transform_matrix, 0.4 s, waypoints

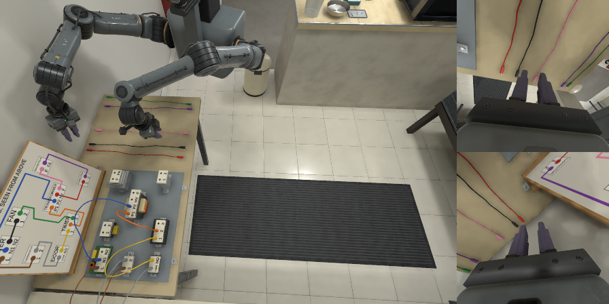R 666 -321 182, 30 -7 -95, 94 -14 30, 23. L 496 -24 133, -26 3 -97, -82 -53 20, 23. Base. Camera 843 473 986, -40 -18 -90, -39 92 -1
right matrix: 0.155 0.942 0.297 0.666 0.988 -0.141 -0.068 -0.321 -0.022 0.304 -0.952 0.182; gripper: 0.023
left matrix: 0.509 -0.822 -0.255 0.496 -0.845 -0.534 0.033 -0.024 -0.164 0.199 -0.966 0.133; gripper: 0.023
base: 0.000 0.000 0.000

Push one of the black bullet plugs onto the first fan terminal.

right matrix: -0.112 0.969 0.220 0.644 0.931 0.179 -0.316 -0.343 -0.346 0.169 -0.923 0.107
left matrix: 0.390 -0.901 -0.190 0.482 -0.860 -0.430 0.276 0.020 -0.330 0.055 -0.942 0.095
